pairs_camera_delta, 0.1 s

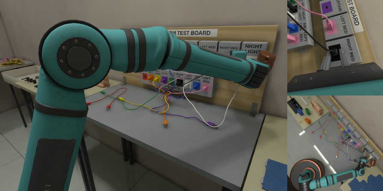R 377 -159 794, 8 -39 92, -5 -92 -38, 27. Camera 446, -5 -92 -39

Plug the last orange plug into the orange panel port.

position x=-1 y=+2 z=-5
